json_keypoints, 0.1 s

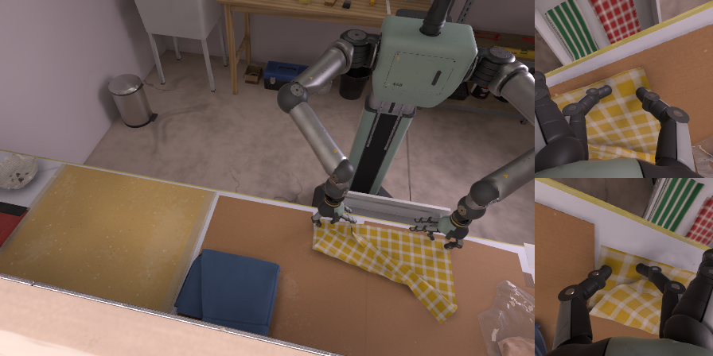R 557 -209 869, 0 0 -100, -43 90 0, 35, tips 0 -27 145, 23 103 129, 0 25 146, -23 102 130. L 542 204 876, -1 0 -100, 41 91 0, 35, tips 0 27 145, 23 -102 129, 0 -26 147, -23 -102 129. Base. Camera 1230 -285 1979, -59 -14 -79, -23 97 1
{"right": {"points": [557.1, -209.0, 989.2, 568.8, -234.1, 869.3, 545.0, -184.7, 869.1], "thumb": [0.0, -27.2, 144.9], "index": [23.0, 102.6, 128.9], "middle": [0.0, 25.4, 146.4], "ring": [-23.0, 102.0, 129.8]}, "left": {"points": [542.4, 204.2, 995.8, 553.0, 229.5, 875.8, 530.3, 179.3, 875.9], "thumb": [0.0, 27.3, 145.1], "index": [23.0, -102.3, 129.1], "middle": [0.0, -25.6, 146.6], "ring": [-23.0, -102.2, 129.1]}, "base": [0.0, 0.0, 0.000]}

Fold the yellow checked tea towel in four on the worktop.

{"right": {"points": [557.1, -209.1, 989.3, 566.9, -230.3, 869.4, 546.8, -188.6, 869.3], "thumb": [0.0, -22.2, 144.9], "index": [23.0, 102.7, 128.8], "middle": [0.0, 20.4, 146.4], "ring": [-23.0, 102.0, 129.9]}, "left": {"points": [542.4, 204.3, 995.8, 551.2, 225.6, 875.8, 532.1, 183.3, 875.9], "thumb": [0.0, 22.3, 145.1], "index": [23.0, -102.4, 129.0], "middle": [0.0, -20.5, 146.6], "ring": [-23.0, -102.3, 129.0]}}
